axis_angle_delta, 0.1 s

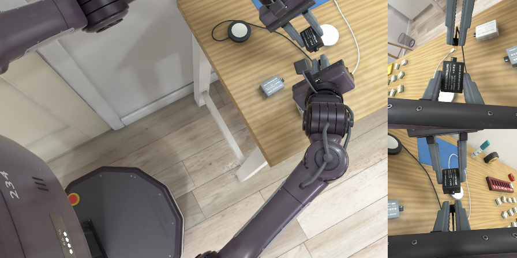R 704 76 107, 55 61 -57, 77 -11 63, 9. L 723 146 97, 41 -68 -61, -77 11 -63, 34. Camera 310 -92 860, 10 21 -97, 88 -47 -1

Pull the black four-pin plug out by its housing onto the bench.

right position: 0.0 0.1 -0.2; rotation: 0.36 0.80 -0.49 1.5; gripper: 0.0
left position: -0.4 0.1 -0.1; rotation: -0.20 0.52 0.83 3.7; gripper: 0.0
